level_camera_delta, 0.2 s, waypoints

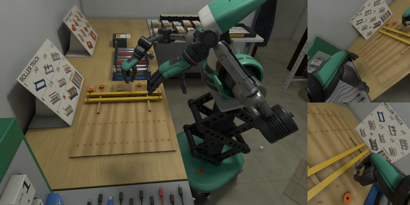R -110 627 982, 0 100 -1, -87 0 -49, 5, tips 15 32 124, 16 60 125, 6 44 67, -10 40 59, -21 40 54. L 65 408 590, 0 100 0, 100 0 -5, 96, tips 15 12 123, 21 -106 124, 4 -106 125, -13 -107 122, -28 -104 102. Base. Camera 710, 3 62 78, 100 -4 0

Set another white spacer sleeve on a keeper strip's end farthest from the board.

R503456521500500500495t501511497i501489496m500500498r500501498l500500499 L500500500 B500500500
